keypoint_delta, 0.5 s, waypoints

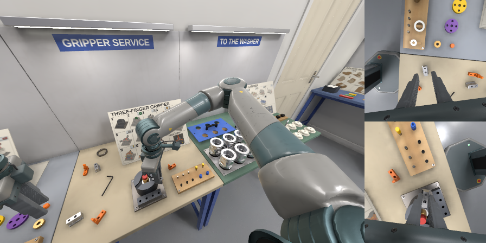R -104 504 299, 0 100 0, -10 0 -100, 16. L -434 428 160, 0 100 0, -62 0 78, 34. Base. Camera 588, 0 57 82, 100 0 0

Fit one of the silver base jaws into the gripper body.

R485500502500500484504500516 L500500500 B500500500
